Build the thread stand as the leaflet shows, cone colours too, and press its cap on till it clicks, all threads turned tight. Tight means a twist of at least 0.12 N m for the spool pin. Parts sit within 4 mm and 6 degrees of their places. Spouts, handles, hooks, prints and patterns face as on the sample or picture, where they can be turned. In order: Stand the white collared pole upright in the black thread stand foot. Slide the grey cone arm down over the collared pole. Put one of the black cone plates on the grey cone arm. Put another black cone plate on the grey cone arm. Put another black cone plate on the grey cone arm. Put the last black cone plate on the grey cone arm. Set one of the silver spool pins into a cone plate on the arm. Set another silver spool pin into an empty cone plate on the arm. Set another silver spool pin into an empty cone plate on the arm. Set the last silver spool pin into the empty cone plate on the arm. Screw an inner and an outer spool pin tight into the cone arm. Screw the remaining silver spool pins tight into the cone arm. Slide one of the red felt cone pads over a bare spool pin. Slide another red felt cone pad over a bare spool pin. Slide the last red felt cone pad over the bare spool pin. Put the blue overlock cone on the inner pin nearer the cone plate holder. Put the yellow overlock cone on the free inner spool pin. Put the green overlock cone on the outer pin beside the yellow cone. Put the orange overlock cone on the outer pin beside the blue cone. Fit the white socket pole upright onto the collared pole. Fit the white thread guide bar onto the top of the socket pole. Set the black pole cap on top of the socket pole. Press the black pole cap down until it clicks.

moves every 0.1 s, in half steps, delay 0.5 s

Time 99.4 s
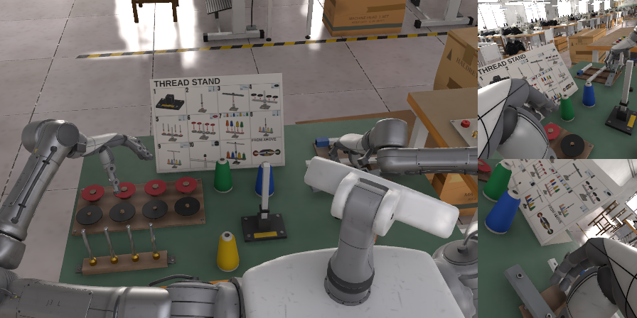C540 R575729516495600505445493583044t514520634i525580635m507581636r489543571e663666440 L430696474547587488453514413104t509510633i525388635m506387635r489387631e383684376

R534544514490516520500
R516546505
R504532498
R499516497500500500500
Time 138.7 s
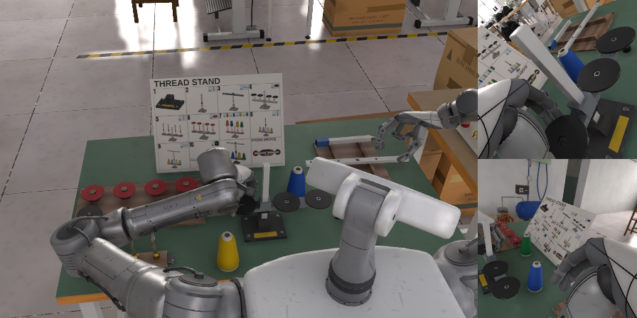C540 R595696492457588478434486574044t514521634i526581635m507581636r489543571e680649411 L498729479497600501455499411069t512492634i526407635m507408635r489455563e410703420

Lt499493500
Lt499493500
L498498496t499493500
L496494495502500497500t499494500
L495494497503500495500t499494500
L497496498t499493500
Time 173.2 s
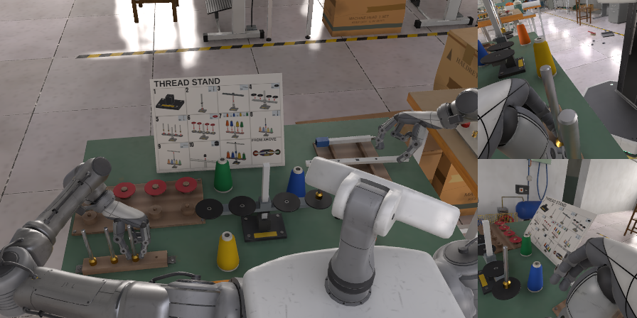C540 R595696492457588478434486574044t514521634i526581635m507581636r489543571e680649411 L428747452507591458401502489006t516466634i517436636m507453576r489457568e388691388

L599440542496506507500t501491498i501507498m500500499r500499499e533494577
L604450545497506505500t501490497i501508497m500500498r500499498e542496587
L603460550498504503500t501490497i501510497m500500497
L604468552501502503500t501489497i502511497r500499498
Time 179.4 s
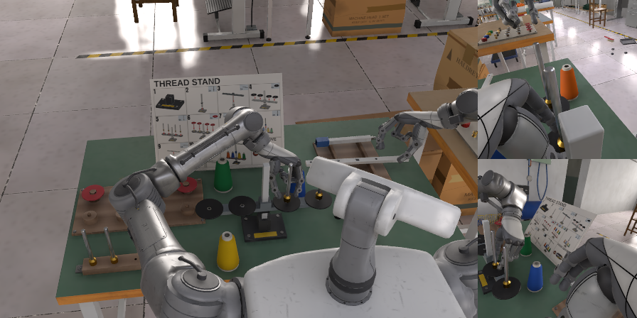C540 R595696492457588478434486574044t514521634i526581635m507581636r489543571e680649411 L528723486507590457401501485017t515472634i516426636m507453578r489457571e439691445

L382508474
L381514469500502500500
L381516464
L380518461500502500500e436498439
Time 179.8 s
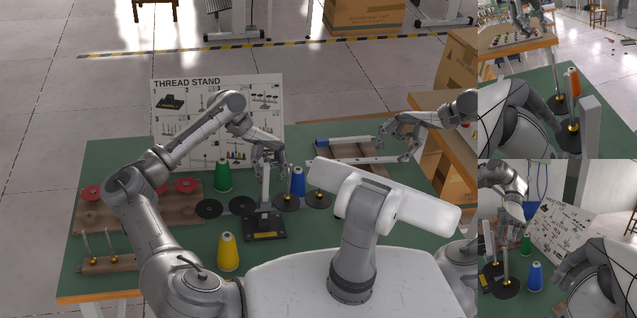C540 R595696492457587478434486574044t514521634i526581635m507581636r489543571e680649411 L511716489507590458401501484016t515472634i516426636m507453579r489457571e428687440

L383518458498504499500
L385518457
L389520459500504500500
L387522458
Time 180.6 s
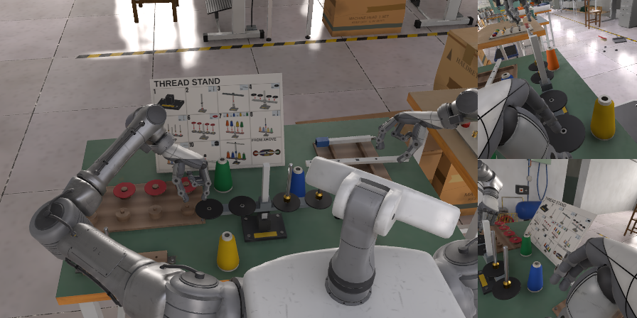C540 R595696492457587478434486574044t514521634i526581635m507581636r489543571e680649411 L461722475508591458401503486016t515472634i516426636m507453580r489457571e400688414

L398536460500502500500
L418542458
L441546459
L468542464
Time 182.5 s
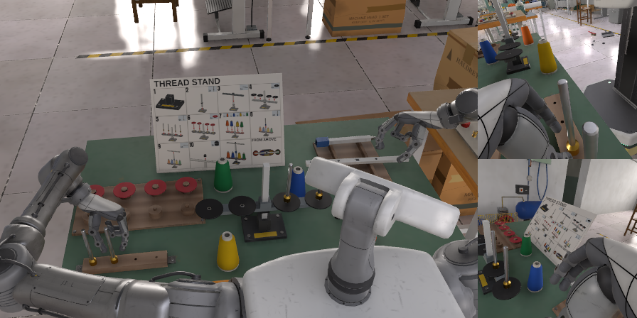C540 R595696492457588478434486574044t514521634i526581635m507581636r489543571e680649411 L414743453507591459401503488016t515472634i516426636m507453580r489457571e388689389

L502518485t500499500r500500501
L502508489t500495499i500504499m500500499r500500499
Lt500500501i500499500m500500501r500500499
L501500498i500499500r501500500
Lr500500501
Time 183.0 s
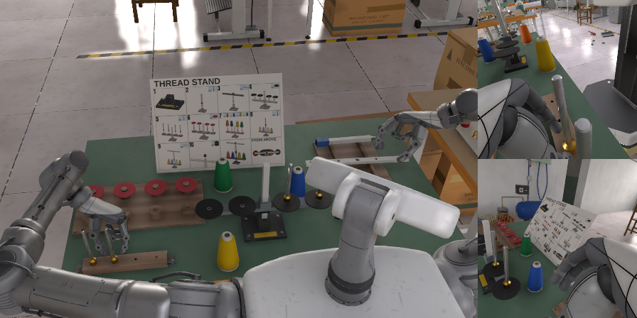C540 R595696492457588478434486574044t514521634i526581635m507581636r489543571e680649411 L414746451507591459401502488012t515470634i517430634m507453580r489457571e387690387

hold
Lt500499500
Lt501495500i500504500
hold
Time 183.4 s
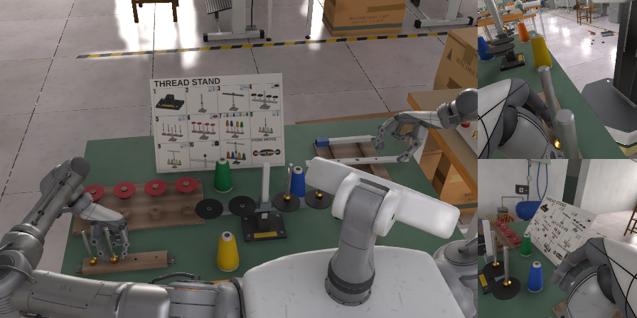C540 R595696492457588478434486574044t514521634i526581635m507581636r489543571e680649411 L415748450507591459401502488011t515469634i517430635m507453580r489457570e387690386

Lt501495500
Lt500500499i500504500
hold
Li500502500
Lt501493499i501502499m500500499r500500499
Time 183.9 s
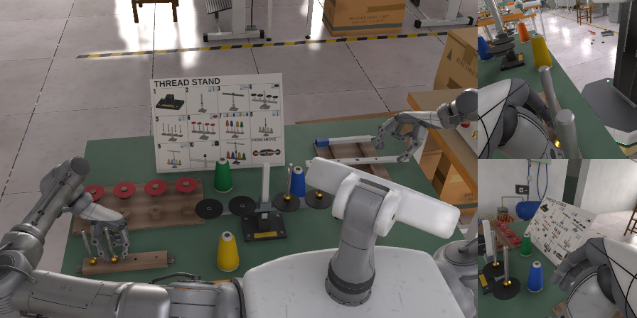C540 R595696492457588478434486574044t514521634i526581635m507581636r489543571e680649411 L414748450507591459401502488008t516467635i517432635m507453580r489457571e387690386

Lt501488498i501506498m500500497r500500497
Lt501485497i501509497m500500496
L501496498t501487497r500500497
L503486499t501488497i501510497m500500497r500500497
L506470499t501490497i501508497m500500497r500500497e499484506
L513450501t501489497i502509497m500500497r500500497e497474508
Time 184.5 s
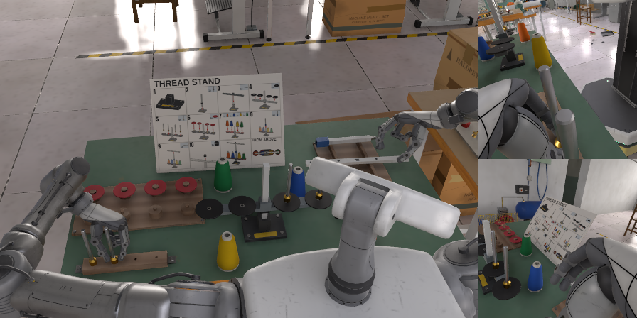C540 R595696492457588478434486574044t514521634i526581635m507581636r489543571e680649411 L414748450507591459401502488007t516466634i517434635m507453580r489457571e387691386

L529436506500498500500t501488496i502510497m500500497r500499497
L561436516500492500500t501490497i501508498m500500497r500499497
L589442527500490500500t500494498i500505499m500500497r500499497
L606452530500488500500t500493498i500507498m500500497r500499498
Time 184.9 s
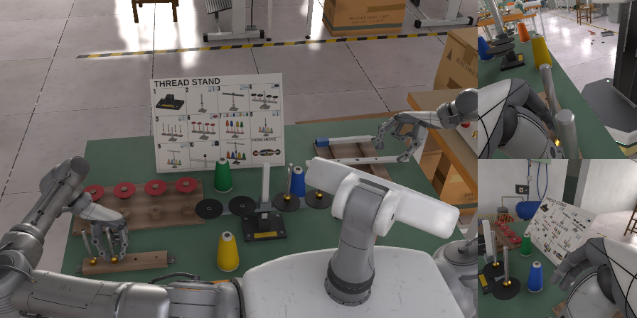C540 R594696492457588478434486574044t514521634i526581635m507581636r489543571e680649411 L414746450507591459401502488005t516465634i517434635m507453576r489456567e386689386

L611458533500486500500t500492498i501508498m500499498r500499499
L611462533500486500500t501491497i502509497m500499498r500498499e515500540
L610462535501486498500t501489497i502510497
L609462537501484498500t501489497i502511497
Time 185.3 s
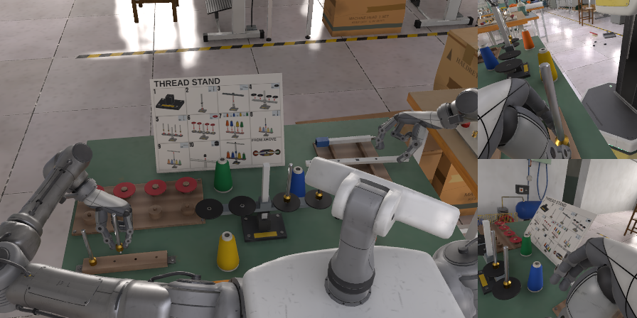C540 R595696492457588478434486574044t514521634i526581635m507581636r489543571e680649411 L424734453508591459401502485005t516464634i517433635m507453572r489455563e387684388

L611464538500484500500t501489497m500499499
L611468538500484500500t501489497
L610472539501484498500
L610478539501484498500e541502563
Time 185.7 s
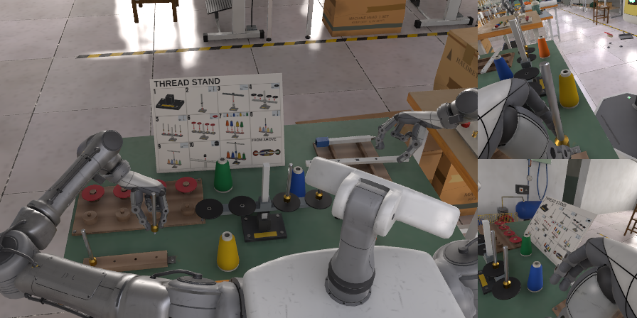C540 R595696492457588478434486574044t514521634i526581635m507581636r489543571e680649411 L448725460511591459403501476006t516465634i517434635m507452569r489454561e390684397

L606484537502484501500
L593496532502486501500
L578510527503490499500
L549526516503492499500
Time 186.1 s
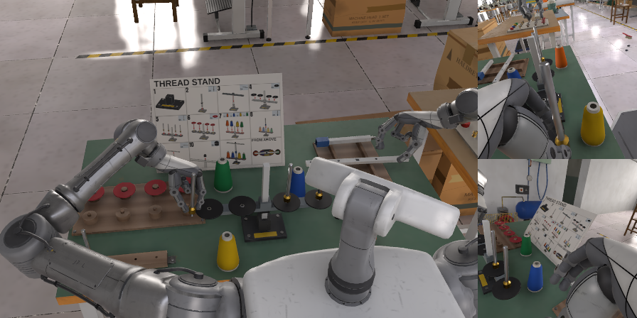C540 R595696492457588478434486574044t514521634i526581635m507581636r489543571e680649411 L472718469515591460406500465006t516464634i517434635m507451568r489453561e397686410

L524532508
L508524503
L500510500
hold
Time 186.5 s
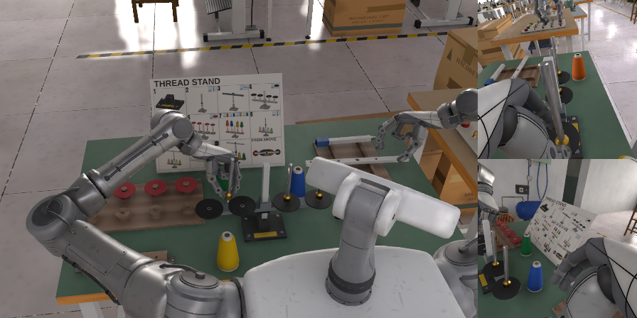C540 R595696492457588478434486574044t514521634i526581635m507581636r489543571e680649411 L493716477518591462410499456006t516464634i517434635m507451568r489453561e406686422

hold
hold
hold
hold
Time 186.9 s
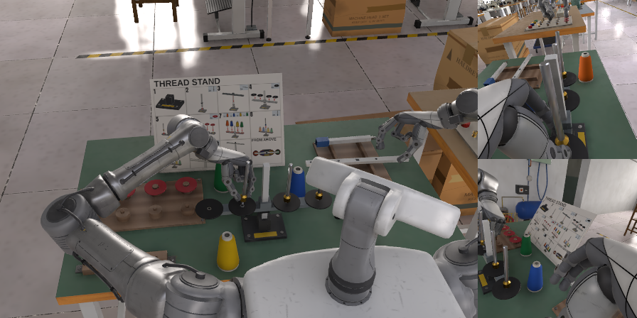C540 R595696492457588478434486574044t514521634i526581635m507581636r489543571e680649411 L498721479519591463411500454006t516464634i517434635m507451568r489453561e408689423

hold
L497498498
hold
hold
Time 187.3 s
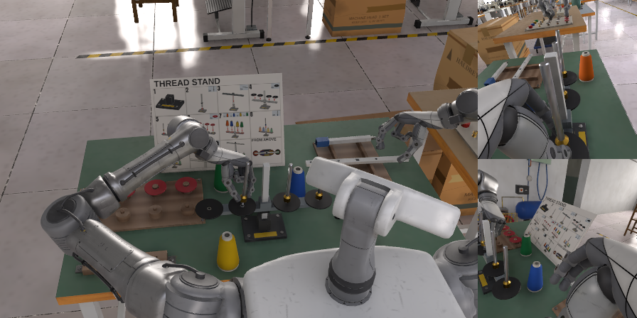C540 R595696492457588478434486574044t514521634i526581635m507581636r489543571e680649411 L498721479519591463411500454006t516464634i517434635m507451568r489453561e408689423

hold
L497498498503500492500
L494500499506500487500
L494504499505500489500
L498508499
L500512500
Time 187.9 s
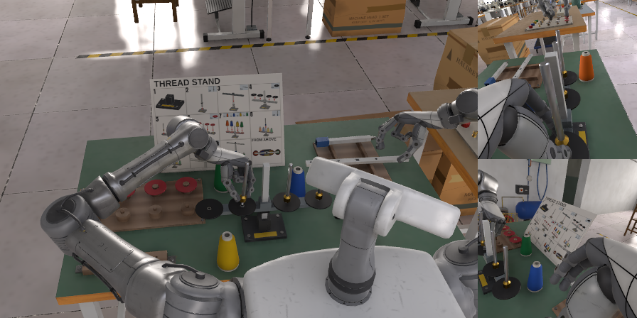C540 R595696492457588478434486574044t514521634i526581635m507581636r489543571e680649411 L498721479519591463411500454006t516464634i517434635m507451568r489453561e408689423

L498512499
L499510497
L499508497
hold
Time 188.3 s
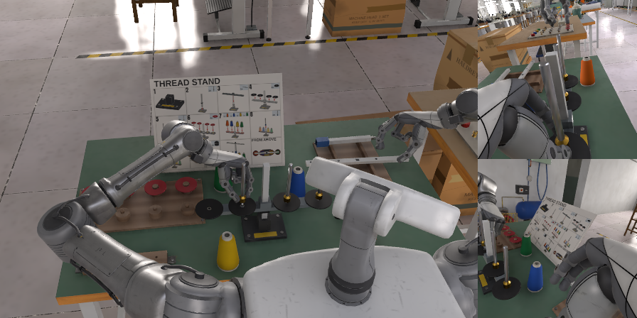C540 R595696492457588478434486574044t514521634i526581635m507581636r489543571e680649411 L498722479526590466412508454006t516464634i517434635m507451568r489453561e406693420

hold
hold
L499500497t501495499i501506498
Lt500499500i500500501
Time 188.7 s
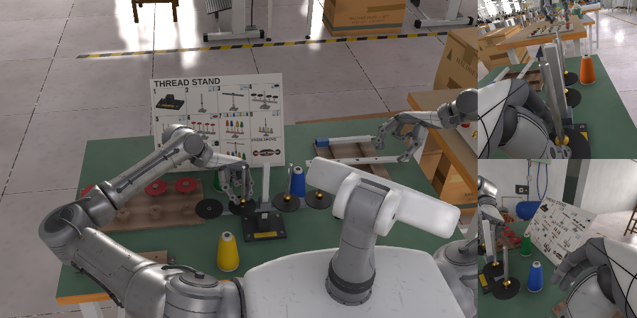C540 R595696492457588478434486574044t514521634i526581635m507581636r489543571e680649411 L498725479526590466411507454006t516464634i517434635m507451568r489453561e406694420

Lt500501500i500499500
hold
Lt500501499i500499499
Lt500501500
Lt499505500i500495500m500500501
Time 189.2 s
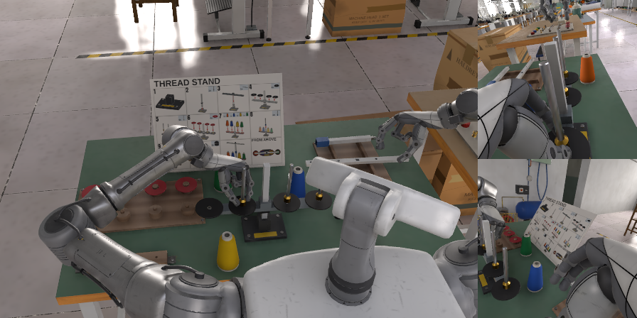C540 R595696492457588478434486574044t514521634i526581635m507581636r489543571e680649411 L498725479525590466412507454007t516465634i517433636m507451568r489453561e406694420

Lt499506500i499494500m500501505r500502505
Li499496500m499501506r500503507
Lm499500506r500503507
L493488503m500500504r500501505
L481472512500498500500r500500504
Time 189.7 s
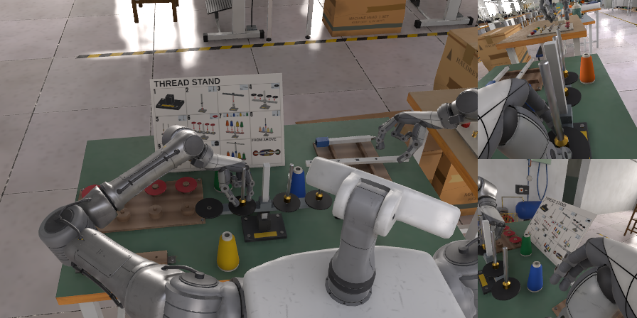C540 R595696492457588478434486574044t514521634i526581635m507581636r489543571e680649411 L498725479525590466411507454010t516467634i517431635m507451568r489453561e406694420

L462464512499492502500m500500502
L439468504498482503500m500500502
L415476492498474503500m500500502e453466447
L394484481497466505500m500500502
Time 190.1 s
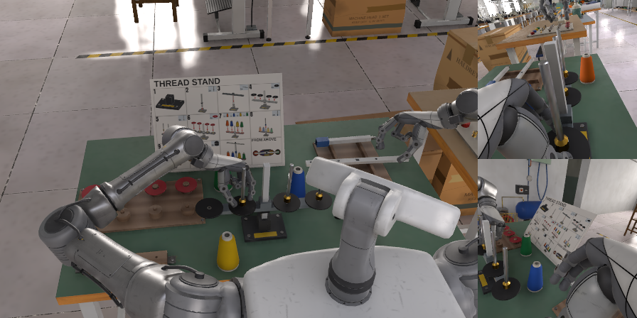C540 R595696492457588478434486574044t514521634i526581635m507581636r489543571e680649411 L498725479525590465411507454017t515472634i516426635m507452574r489457568e406694420

L382490470496462507500m500500502
L381492464496462507500
L383490461497462505500m500500502
L387488458497464505500m500501501
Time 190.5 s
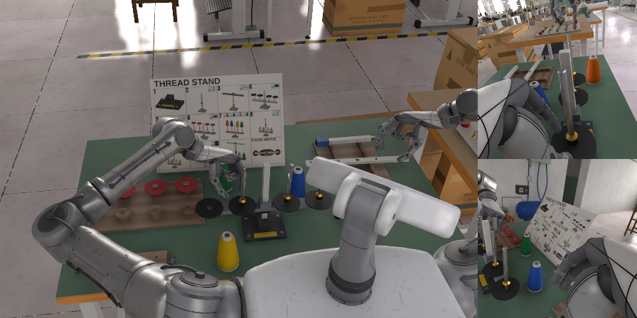C540 R595696492457587478434486574044t514521634i526581635m507581636r489543571e680649411 L488719481527590467416506446017t515473634i516426635m507452577r489456571e400688413

L390484453499466506500
L392482450500468504500e480424399
L391482449498470503500e492416403
L392482447498472503500e504412411
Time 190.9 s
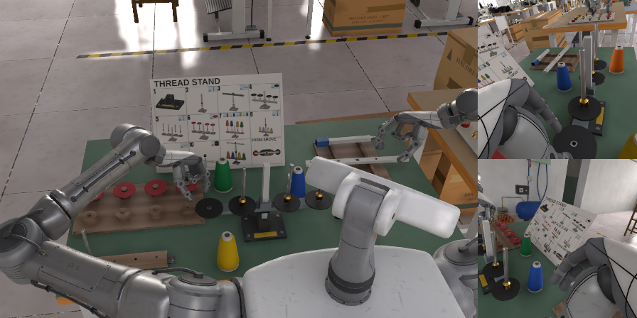C540 R595696492457588478434486574044t514521634i526581635m507581636r489543571e680649411 L463717475532591473434501425017t515473634i516426635m507452579r489456571e387678390

L392484447499472502500e515406415
L392486447501470503500
L391496449501470503500
L391506452500470500500
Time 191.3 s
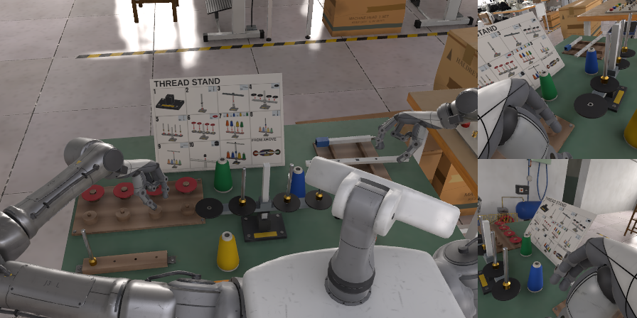C540 R595696492457587478434486574044t514521634i526581635m507581636r489543571e680648411 L439713466535592481456499410017t515473634i516426635m507453580r489456571e382661367

L391520459502468497500
L398542463505468496500
L422568471504472498500
L459590482502476497500
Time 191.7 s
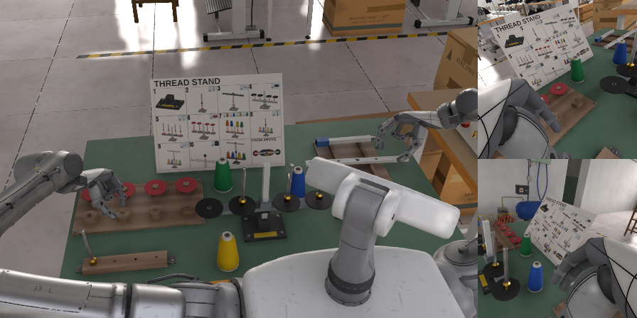C540 R595696492457588478434486574044t514521634i526581635m507581636r489543571e680649411 L415711455537592490477498403017t515473634i516426635m507453580r489456571e387640350

L495596492502484497500
L522586499503492499500
L533566504502496501500
L531546503
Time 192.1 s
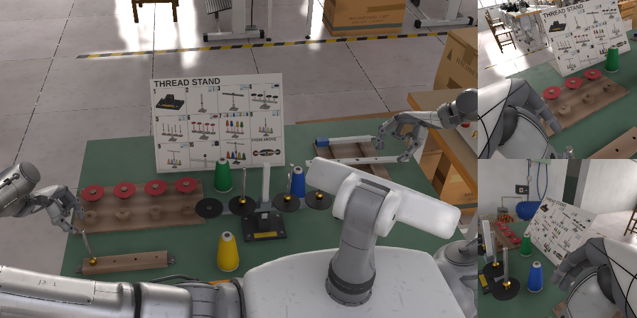C540 R595696492457588478434486574044t514521634i526581635m507581636r489543571e680649411 L393718447541591501501501400017t515473634i516426635m507453580r489456571e390634346

L521528501
L511514497
L504502498
hold
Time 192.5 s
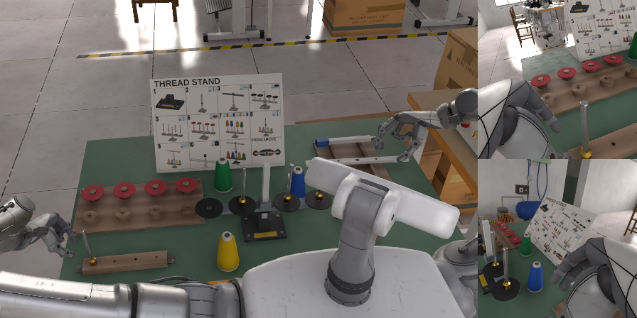C540 R594696492457588478434486574044t514521634i526581635m507581636r489543571e680649411 L392737447542590507511503401017t515473634i516426635m507453580r489456571e387642349

hold
hold
hold
L502496497
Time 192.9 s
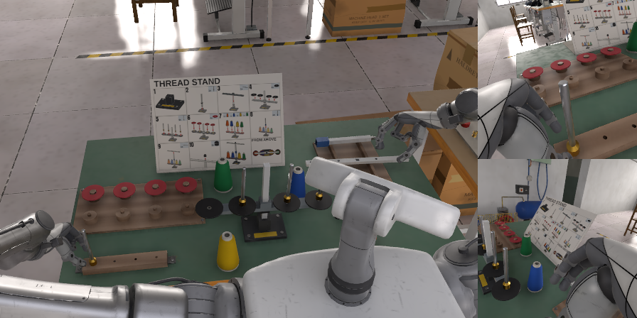C540 R595696492457588478434486574044t514521634i526581635m507581636r489543571e680649411 L396743447542591507511503401017t515473634i516426635m507453580r489456571e386645350

hold
L501498498
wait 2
L508510498t500499500i500501500
L514522499
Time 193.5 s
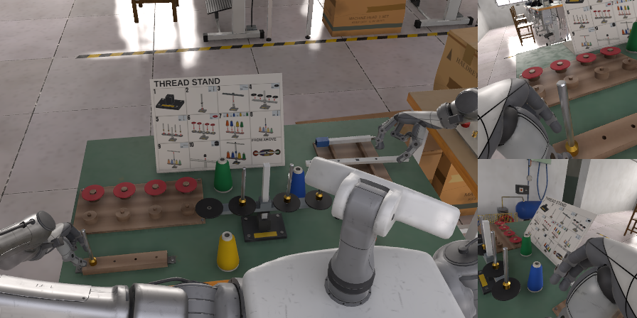C540 R595696492457588478434486574044t514521634i526581635m507581636r489543571e680649411 L397742447542591507511503401017t515473634i516426635m507453580r489456571e386644350

L514524499t500494499i500506499m500500499r500500499
L512520500t500498500i500501500m499500500r500501500
L507510500t500497500i500503500
Lt500502501i500498501r500500501
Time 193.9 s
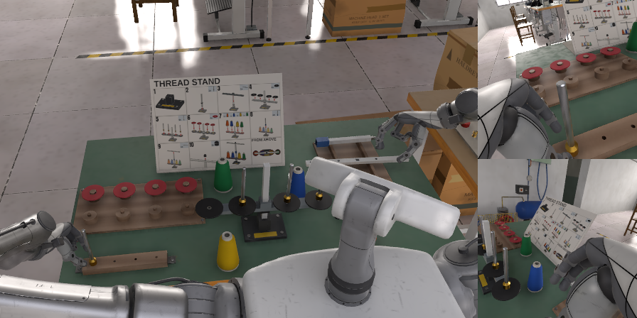C540 R595696492457588478434486574044t514521634i526581635m507581636r489543571e680649411 L397743447542591507511503401016t515473634i516427635m507453580r489456571e386645350

hold
hold
Lt500500501i500503500
Lt501496500i500506499
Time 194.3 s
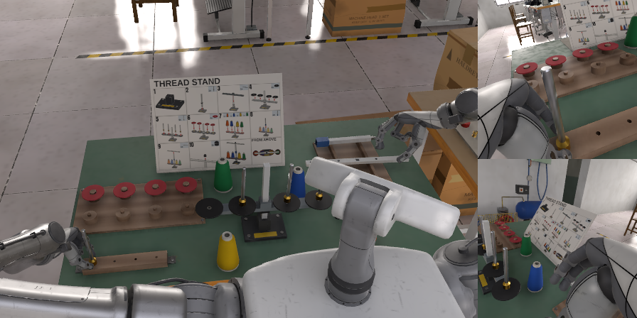C540 R595696492457588478434486574044t514521634i526581635m507581636r489543571e680649411 L399748448542591507511503401012t515469634i517429635m507453579r489457571e385648351

Li500507499
Lt501495500i500506500
Lt501495500
Lt500496499i500502499r500500499
Lt501492497i501506497m500500498r500500497
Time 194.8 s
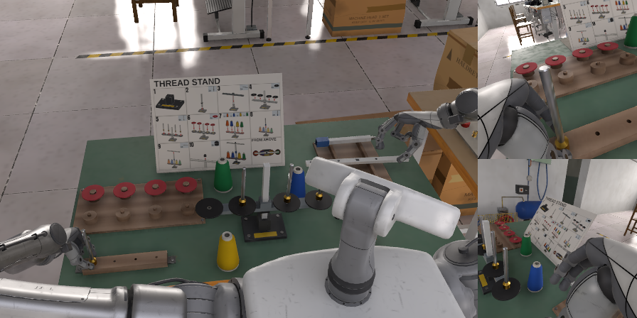C540 R595696492457588478434486574044t514521634i526581635m507581636r489543571e680649411 L400748448542591507511503401011t515469634i517429636m506453580r489457572e385648351

Lt501488496i502510496m500500496
L501498498t501489497r500500497
L501486498t501489497m500500497r500500497
L501470498t501491498i501508498m500500497r500500497
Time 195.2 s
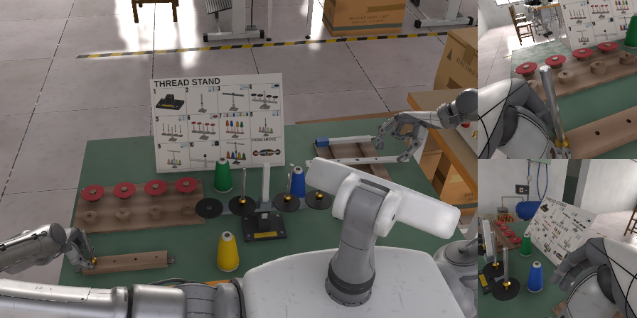C540 R595696492457588478434486574044t514521634i526581635m507581636r489543571e680649411 L400747448542591507511502401007t516467635i517434636m506453580r489456572e385648351

L504450500t500494499i500505499m500500497r500500497
L516438505500504500500t500496499i500503499m500500497r500499497
L543432515500508500500i500504499m500499497
L571430525500514500500t500495499r500499499
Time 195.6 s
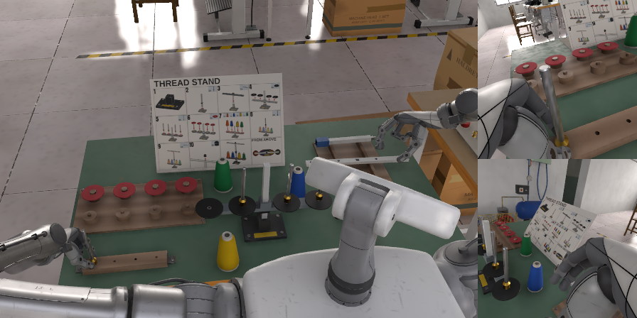C540 R595696492457588478434486574044t514521634i526581635m507581636r489543571e680649411 L400748448542591507511502401005t516466634i517435635m506453576r489456568e385648351

L590440532499518502500t501493498i501506498
L600452536499518502500t500492498i501507498m500500499r500499499
L605462539500520500500t500491497i501508497m500500498r500499498
L607468540501520498500t500490497i501509497
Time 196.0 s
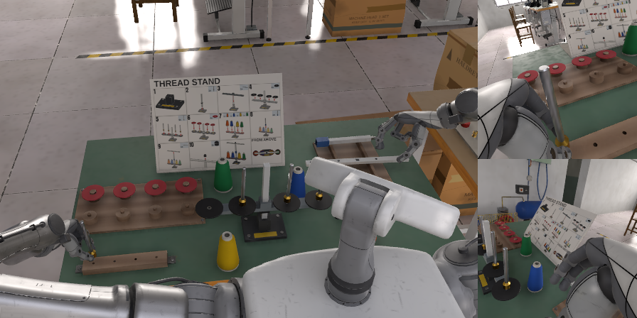C540 R595696492457588478434486574044t514521634i526581635m507581636r489543571e680649411 L402737449542591506510503400006t516466634i517434635m507453573r489456564e387641349

L607472540500520500500t501489497i502510497m500500498r500499498
L607474540502520501500t501489497
L607474540502520501500t501489497
L607474540500520500500t500490497e502582595
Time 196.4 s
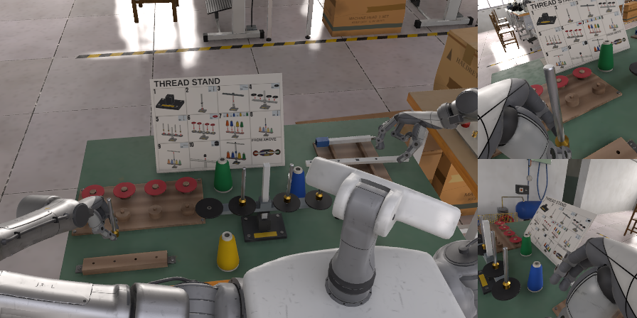C540 R595696492457588478434486574044t514521634i526581635m507581636r489543571e680649411 L422725456541591500497501400006t516466634i517435635m507452571r489455563e385646352

L605476539501520498500t501490497m500499499e515568605
L600480536501520498500t501490497
L587490530500516500500t501490497
L571504525502512501500t501490497
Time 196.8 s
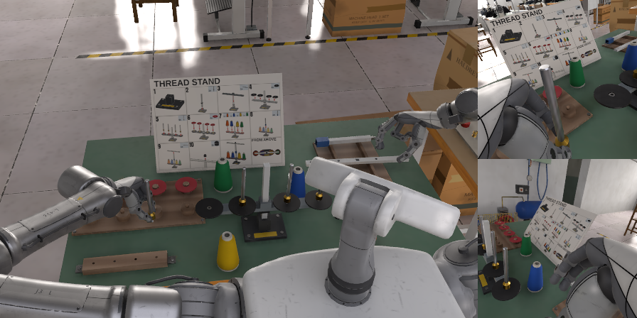C540 R595696492457588478434486574044t514521634i526581635m507581636r489543571e680649411 L445720465539592494481501402006t516465634i518435635m507452568r489454561e382666366

L545518514503508499500t501490497
L523528505501504498500
L507520500
L501508498
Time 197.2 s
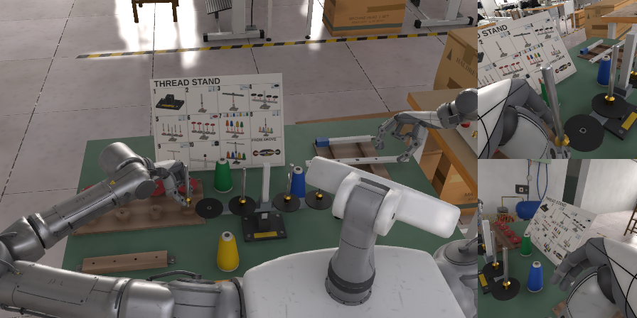C540 R595696492457588478434486574044t514521634i526581635m507581636r489543571e680649411 L467715473538592487467501406006t516465634i518435635m507451568r489454561e386678387

hold
hold
hold
hold
